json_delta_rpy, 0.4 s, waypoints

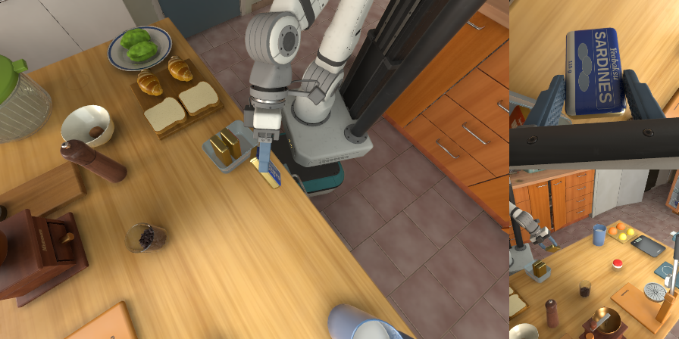R 337 308 139, 16 53 -83, 22 80 55, 57. Camera 391 492 551, -6 -37 -93, -98 20 -1

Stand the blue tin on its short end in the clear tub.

{"arm": {"position": {"x": 3.5, "y": -77.6, "z": 19.7}, "rotation": {"roll": -22.2, "pitch": -22.8, "yaw": 26.4}, "grip": 0.43}}
